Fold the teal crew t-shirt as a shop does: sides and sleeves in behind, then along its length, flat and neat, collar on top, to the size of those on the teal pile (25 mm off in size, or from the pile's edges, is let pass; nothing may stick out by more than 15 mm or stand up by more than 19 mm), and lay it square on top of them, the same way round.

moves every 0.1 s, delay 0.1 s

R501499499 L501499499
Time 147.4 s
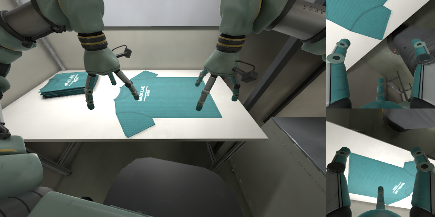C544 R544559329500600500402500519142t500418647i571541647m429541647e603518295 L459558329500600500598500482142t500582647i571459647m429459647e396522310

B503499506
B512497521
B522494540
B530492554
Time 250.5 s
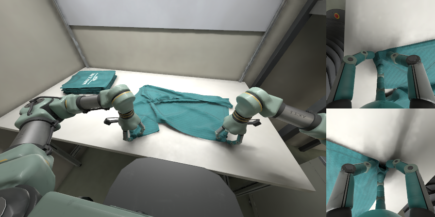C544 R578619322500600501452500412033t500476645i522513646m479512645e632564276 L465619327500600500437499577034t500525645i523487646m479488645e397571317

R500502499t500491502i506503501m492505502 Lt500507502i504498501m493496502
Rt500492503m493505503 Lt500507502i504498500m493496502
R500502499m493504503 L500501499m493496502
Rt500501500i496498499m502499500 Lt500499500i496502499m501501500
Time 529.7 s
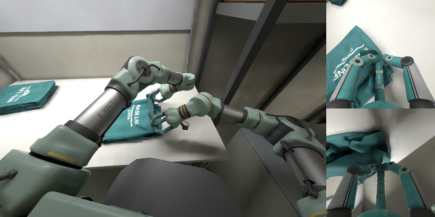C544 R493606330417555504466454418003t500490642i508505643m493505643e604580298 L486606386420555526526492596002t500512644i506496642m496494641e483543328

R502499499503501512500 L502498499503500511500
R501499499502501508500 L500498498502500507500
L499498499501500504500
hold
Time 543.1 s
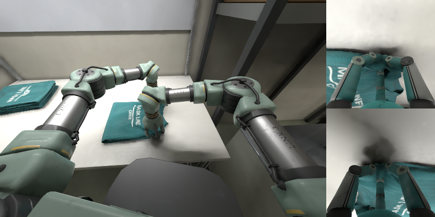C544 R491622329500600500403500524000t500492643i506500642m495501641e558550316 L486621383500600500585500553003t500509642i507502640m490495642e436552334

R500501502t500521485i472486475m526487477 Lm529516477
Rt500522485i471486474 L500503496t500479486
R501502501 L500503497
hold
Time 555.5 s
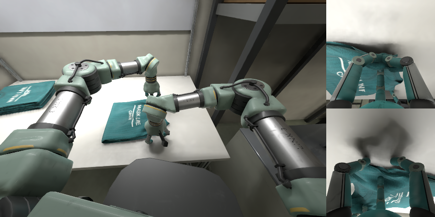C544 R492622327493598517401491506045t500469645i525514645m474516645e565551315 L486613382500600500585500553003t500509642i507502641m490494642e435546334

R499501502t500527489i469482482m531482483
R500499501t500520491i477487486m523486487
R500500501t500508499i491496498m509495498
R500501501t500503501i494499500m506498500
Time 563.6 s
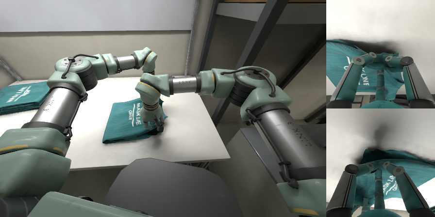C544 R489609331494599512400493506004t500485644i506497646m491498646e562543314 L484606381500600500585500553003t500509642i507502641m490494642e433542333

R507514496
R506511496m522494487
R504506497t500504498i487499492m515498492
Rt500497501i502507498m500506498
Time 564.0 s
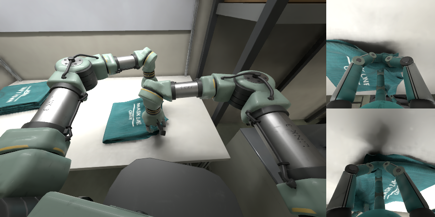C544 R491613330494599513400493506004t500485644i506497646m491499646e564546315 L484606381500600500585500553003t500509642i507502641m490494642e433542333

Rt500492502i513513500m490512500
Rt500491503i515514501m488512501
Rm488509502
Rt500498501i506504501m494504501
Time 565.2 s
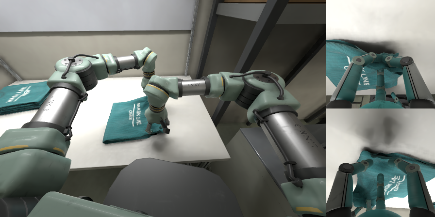C544 R494606331486598512401485503043t500470647i525515647m475514647e571544314 L484606381500600500585500553003t500509642i507502641m490494642e433542333

R532486509498495517500t500496500i504502500m496502500
R535491510496496518500m497502500
R535494512495496518500t500496500i504502500m496502500
R534496514494496518500t500496500m497502500
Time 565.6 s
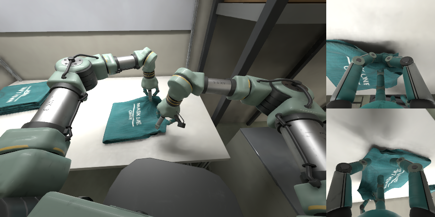C544 R505603335464593507407464499053t500466647i530517647m470517647e590551309 L484606381500600500585500553003t500509642i507502641m490494642e433542333

R531498515494496519500t500495500i504503500m496503500
R529500517495496519500i503502500m497502500
R525504517496496520500t500496500i504503500m495503500
R522509518497496520500t500497500
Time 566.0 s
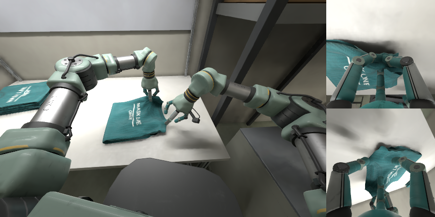C544 R513603341444583499417444497063t500461647i534520647m466520647e603561302 L484606381500600500585500553003t500509642i507502641m490494642e432542333

R518514519498496520500t500495500i505502500m495502500
R515517519498496518500
R511516516499497515500t500495500i505502500m496502500
R507512511500499511500i503502500
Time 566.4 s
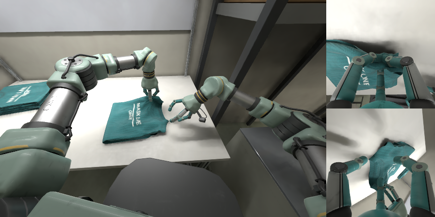C544 R518608347429570494430429496073t500455647i538522647m462522647e607573298 L484606381500600500585500553003t500509642i507502641m490494642e432542333

hold
R502502501501500503500
hold
R500499499
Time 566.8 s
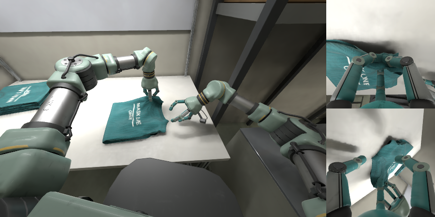C544 R519609348426567495433426495075t500454647i539523647m461522647e607576297 L484606381500600500585500553003t500509642i507502641m490494642e432542333

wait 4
R499498499
hold
hold
hold
R499499499 L500497498500500498500
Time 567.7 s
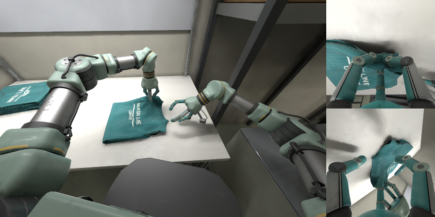C544 R518609348426567495433426495075t500454647i539523647m461522647e607576297 L484606381500600500585500553003t500509642i507502641m490494642e432542333

R498499500t500498500i502501500m498501500 L499495498500500497500
R497500501 L498493498501500494500
R496500503t500497500i503502500m497502500 L497491497501500491500
R494501504 L496488496501500488500
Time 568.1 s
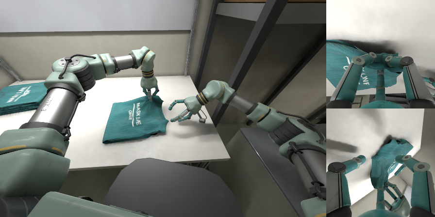C544 R517609349426567495433426495079t500452647i541524647m459523647e606576298 L483605381505600500585495553003t500509642i507502641m490494642e429542332

R493501505t500496500i503502500m497502500 L495486496501499486500
R492502505m497502500 L495485496501499485500
R493502506t500496500i503502500m497502500 L495485496501500485500
R493502506 L495485496501500484500
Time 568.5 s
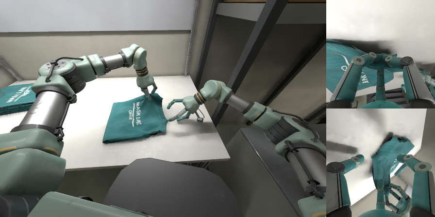C544 R515610351426567495433426495086t500449647i544525647m456525647e603576299 L482600380521598502582481554003t500509642i507502641m490494642e420545329

R493501505i502501500m498501500 L496485496501500484500
R494501505 L496486496501500486500
R495501504500500500500 L497488496501500488500
R496501503 L497490497501500491500
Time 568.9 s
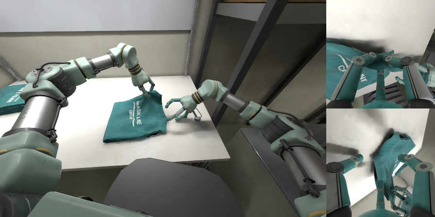C544 R513611353426567495433426495090t500447647i545526647m454526647e601576301 L481596379538592503578466553003t500509642i507502641m490494642e412548326

L498493497500500493500
R499499500
hold
hold
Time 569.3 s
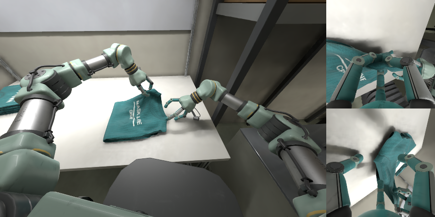C544 R512612354426567495433426495090t500447647i545526647m454526647e600576301 L481595379543590503576462553003t500509642i507502641m490494642e409549325

L501498499
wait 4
R501499498
hold
hold
hold
R501498499501499500500t500499500i501501500m499501500
R501497499502498501500t500497500i503502500m498502500
R500496500504497501500
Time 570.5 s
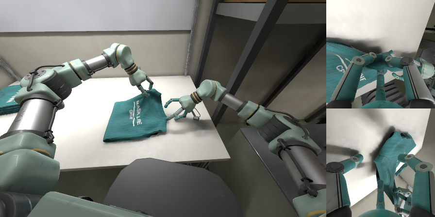C544 R512612354426567495433426495091t500447647i546527647m454527647e600576301 L481595379543590503576462553003t500509642i507502641m490494642e409549325

R499496500505495501500t500496500i504502500m497502500
R498496501507494501500m497501500
R498496501508493501500t500497500i503502500m496502500
R497496500508493501500t500497500i503502500
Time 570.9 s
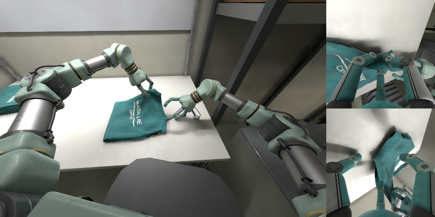C544 R512611354425566494435426485099t500442647i550529647m450529647e599576302 L481595379543590503576462553003t500509642i507502641m490494642e409549325

R497496500509492502500t500497500i503502500m497502500
R497496500509492502500t500496500i503502500m497502500
R497496500509492502500i503501500m497502500
R497497500509493501500t500496500i503502500m496502500
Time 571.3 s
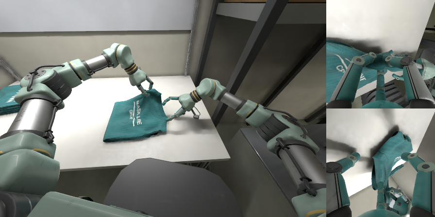C544 R511610355425566494438426473106t500439647i553531647m447531647e598576302 L481595379543590503576462553003t500509642i507502641m490494642e409549325

R497497500509493501500i503501500
R497498500509492501500t500496500i504502500m496502500
R496498499509492502500
R496498499509492502500t500496500i504502500m496502500
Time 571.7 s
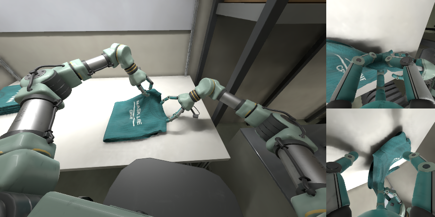C544 R509609355424565494442429459116t500434647i557533647m443533647e597576303 L481595379543590503576462553003t500509642i507502641m490494642e409549325

R496498499509492502500
R496498499509492502500t500496500i504502500m496502500
R494499499509492502500
R491500499510492502500t500496500i504502500m496502500
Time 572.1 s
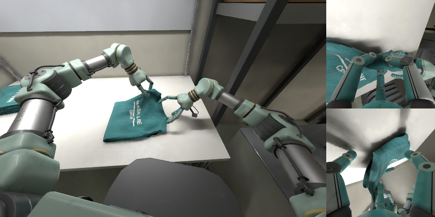C544 R508609355423564494448433447125t500430647i561535647m439535647e596577303 L481595379543590503576462553003t500509642i507502641m490494642e409549325

R488501499510492502500t500497500i503502500
R485501499510492502500t500496500i504502500m497502500
R483502499510492502500t500497500i503502500m498502500
R482502499510492502500t500496500i503502500m497502500
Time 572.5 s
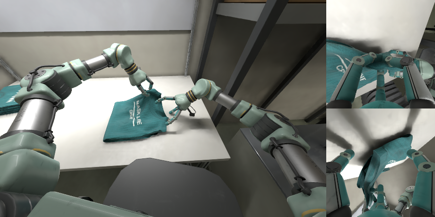C544 R503610356422563494455438435134t500425647i565537647m435537647e593578304 L481595379543590503576462553003t500509642i507502641m490494642e409549325

R483503498510493502500t500497500m497502500
R487502498508494502500
R491501498506496502500
R495500499
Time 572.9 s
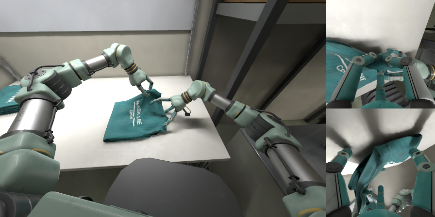C544 R499611355422562494461444427140t500422647i567539647m432539647e590580305 L481595379543590503576462553003t500509642i507502641m490494642e409549325

hold
hold
hold
R498498498
R496498498500500499500
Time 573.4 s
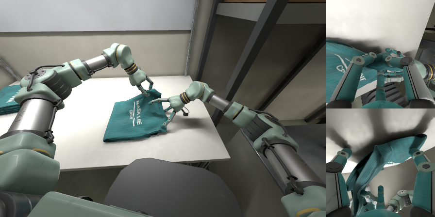C544 R497611356421561494463445425140t500422647i567539647m432539647e590580305 L481595379543590503576462553003t500509642i507502641m490494642e409549325

R491498497
R488498497t500501500m501499500
R483498496499501500500
R481498495498501500500t500501500i499500500m501499500
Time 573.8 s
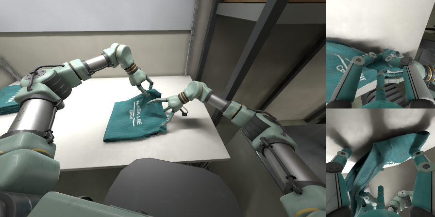C544 R494611355422562494462445425139t500423647i567539647m433539647e587580306 L481595379543590503576462553003t500509642i507502641m490494642e409549325

R481498494497502500500t500504501i495498501m503498501
R483498493497503500500t500503500i498499500m502499500
R485497492496504500500t500506501i493496502m507496502
R487497492494505500500t500513502i483490503m518490503
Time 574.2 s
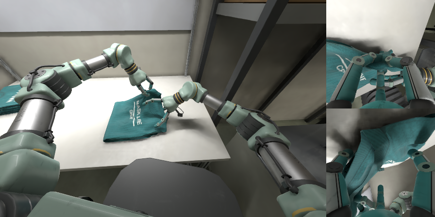C544 R488611354422562494460443428133t500426647i564537647m435537648e584580307 L481595379543590503576462553003t500509642i507502641m490494642e409549325

R489497491494505500500t500501500i499499500m501500500
R492498491493505500500t500508501i489493501m511494501
R495498491493505499500t500495498i506503497m494504497
R498498492494505499500t500503500i496498500m504498500
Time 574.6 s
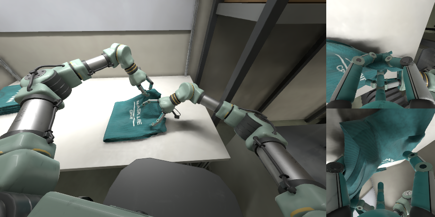C544 R484611351421562494456438435112t500434648i554531649m445532649e583581307 L481595379543590503576462553003t500509642i507502641m490494642e409549325

R499498492494505499500t500515500i482490499m518490499
R500498493495504500500t500504499i500500499m499500499
R500499492494504500500t500508499i494497499m505497499
R501499493495504500500t500493499i511506498m490506498
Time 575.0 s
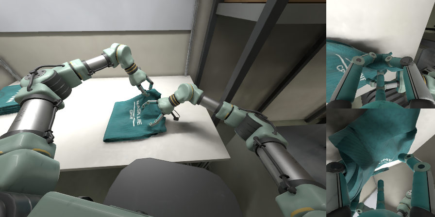C544 R484611349422562494452434442097t500441648i547527648m452528649e584581307 L481595379543590503576462553003t500509642i507502641m490494642e409549325

R501499493495505499500m494503498
R501499492495505499500t500497500i505503499m496502499
R501499492494504499500
R501499492494504499500t500503500i498499500m502499500
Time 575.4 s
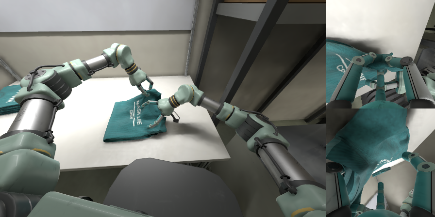C544 R484611347422562494448431450110t500437647i554531647m446531647e585581306 L481595379543590503576462553003t500509642i507502641m490494642e409549325

R501499492495504499500t500507499i496498500m504498500
R501499492495504499500t500504500i498499500m502499500
R502500492495505499500t500505500i494496500m506496500
R502500492494505499500t500513500i482490499m518490499
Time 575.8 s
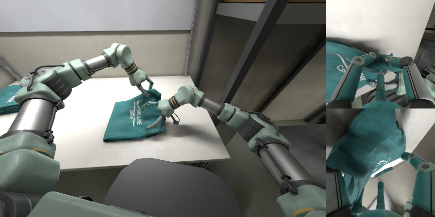C544 R484611345422563494446429456102t500442647i552530647m448530647e586581306 L481595379543590503576462553003t500509642i507502641m490494642e409549325

R502500493494505499500t500499500i498499500m502499500
R502500493494505500500t500509500i487493499m513493499
R502500492494505500500t500496500i506503500m494503500
R502500492494505499500i503501500m497501500
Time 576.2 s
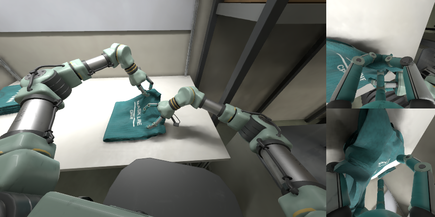C544 R484612343423563494443427464081t500449647i541524647m459524647e587582305 L481595379543590503576462553003t500509642i507502641m490494642e409549325

R502499492494505499500t500498500i505503500
R502499492494505499500t500502500i501500500m499500500
R502500492494505499500i499500500
R502500492494505499500t500504500i497499500m503499500
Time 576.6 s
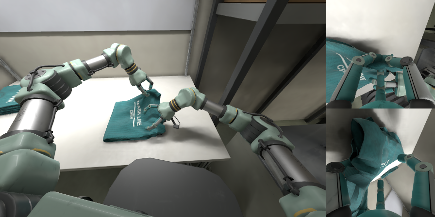C544 R485612340423564494440425474087t500448647i545526647m455525647e589583305 L481595379543590503576462553003t500509642i507502641m490494642e409549325

R503500492493505499500i495497499m505498499
R503500492493505499500t500511499i485491498m515492498
R503500493493505499500t500503500i496498500m504498500
R503500493494505500500t500512498i488493498m512493498
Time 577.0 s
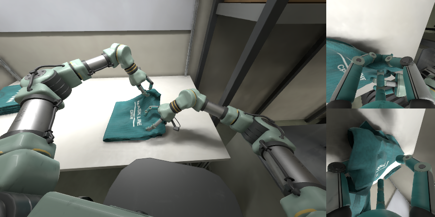C544 R486612338424564494437424483067t500456647i535520646m465520646e590583304 L481595379543590503576462553003t500509642i507502641m490494642e409549325

R503500493495505500500t500498500i505503501m495503501
R503500494496504500500t500498500m496502501
R502499495497503500500i507504501
hold
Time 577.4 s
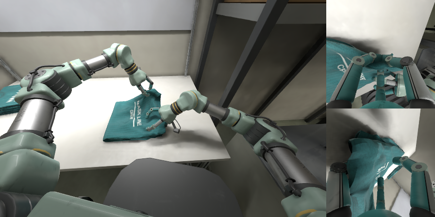C544 R486613337423564494437423490072t500455646i538522647m462522647e591584303 L481595379543590503576462553003t500509642i507502641m490494642e409549325

R501499497499501500500
hold
hold
hold
hold
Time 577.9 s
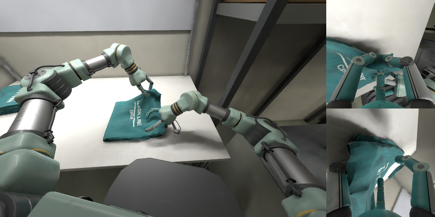C544 R487613336423564494436423492075t500455647i539523647m461522647e591584303 L481595379543590503576462553003t500509642i507502641m490494642e409549325

R501498497t500501500i499499500m501499499
R502498494t500505499i493496499m507496498
R503497489499501499500t500503500i497498500m502499500
R504497486t500507499i492495499m508495499
R504497487t500516497i481489495m519489495
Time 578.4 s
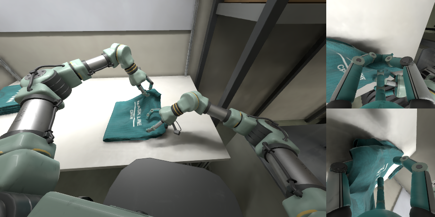C544 R487613333424565494436424493061t500460646i533519646m467519646e593584302 L481595379543590503576462553003t500509642i507502641m490494642e409549325

R504498491499501500500t500504500i497498500m503499500
R503499494t500504500i494497500m505497500
R503499496t500496502i504503503m496503503
R503498497t500500501i503502501m497502501
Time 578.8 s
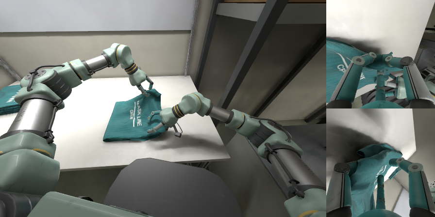C544 R488612332424565494436424494049t500465646i527516646m473516646e594584302 L481595379543590503576462553003t500509642i507502641m490494642e409549325

R503498497t500502501i502501501m498501501
R503498497500501500500t500503499i496497499m504497499
R503499498t500503500i498498500m502498500
R503499498t500505499i494497499m506497499
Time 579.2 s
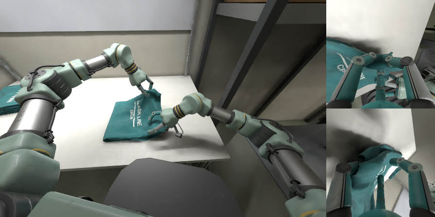C544 R489612331424565495436424495045t500468646i526515646m474515646e595584301 L481595379543590503576462553003t500509642i507502641m490494642e409549325

R503499499499500500500t500513496i486492494m514492494
Rt500504501i498499501m502499501
R503499499t500506499i492495498m508495498
Rt500514494i482490491m518490491
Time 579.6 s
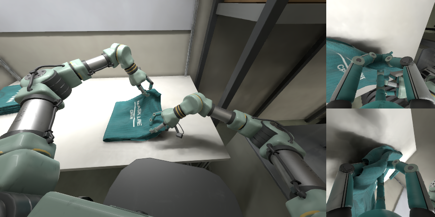C544 R490613331424565494436424495027t500476645i518510644m482510644e595584301 L481595379543590503576462553003t500509642i507502641m490494642e409549325

R503499498t500527485i468481477m532482477
R503499498t500524487i473485480m527485480
Rt500517492i484490489m516489489
R503500499i486490491
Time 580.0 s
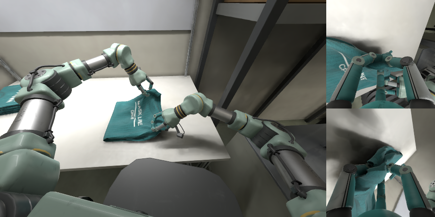C544 R490613331424565494436424495003t500485642i505504639m495505639e596584301 L481595379543590503576462553003t500509642i507502641m490494642e409549325

R503500499t500519490i483488487m518487486
R503500499t500521488i480487484m521486483
R503499499t500523487i479487484
R503499499m521486483
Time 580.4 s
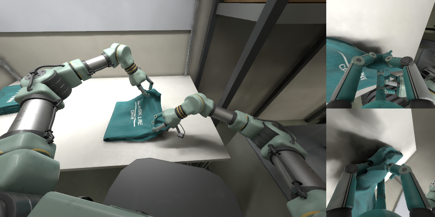C544 R491613331424565494436424495003t500486644i505504640m495505641e597585300 L481595379543590503576462553003t500509642i507502641m490494642e409549325

R503500499t500524486i478486482m523485481
Rt500525485i476485480m524484479
R503500499t500525484i476484479m525483478
R503500499i475484478m525483477
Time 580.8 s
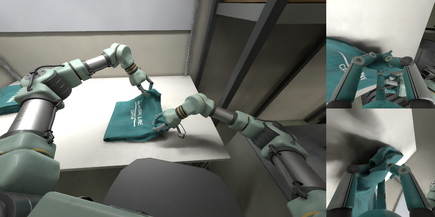C544 R492613331424565494436424495003t500486644i505505641m495506642e597585300 L481595379543590503576462553003t500509642i507502641m490494642e409549325

R503500499
hold
hold
R501499499
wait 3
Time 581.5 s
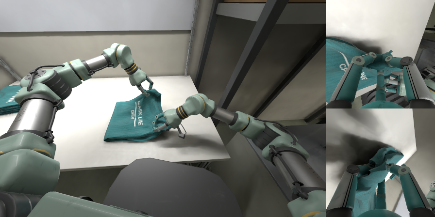C544 R492614332424565494436424495003t500486644i505505641m495506642e597585300 L481595379543590503576462553003t500509642i507502641m490494642e409549325

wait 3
R501497498 L501498498501500501500
R500495498 L501498499
R500491497
R498487497500500499500 L500498500501500501500
R497482497500500497500 L500498500
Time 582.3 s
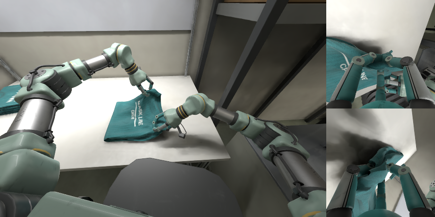C544 R492613331424565494436424495003t500486644i505505641m495506642e597584300 L481594379542591503576463553003t500509642i507502641m490494642e409549325

R496477497500500496500 L500497500501500500500
R495473496500500494500 L500497500
R494471495500500493500t500525483 L499496500501500499500
R493470495500499492500 L499496500
